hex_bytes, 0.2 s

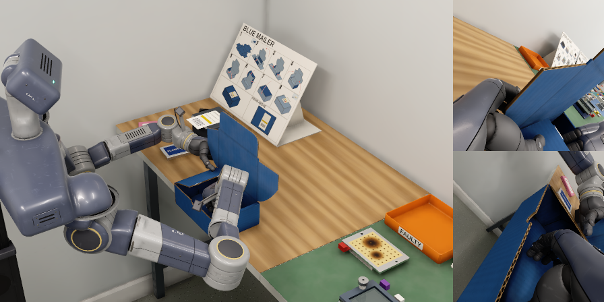R -22 1204 1570, 19 97 16, -56 -2 83, 74, tips 13 1 124, 19 88 125, 4 90 125, -13 91 122, -28 92 108. L -21 1130 1705, 25 23 -94, -96 0 -26, 37, tips 18 -23 124, 21 -74 125, 4 -76 125, -12 -79 121, -28 -80 109. Base. Camera 1221, 0 53 85, 100 0 0

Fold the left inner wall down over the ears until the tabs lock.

8008008008008008004408008008008008008008008008008008008008008008007DB7F28188008008007647F083E806800800800800800800800800800800800800800800800
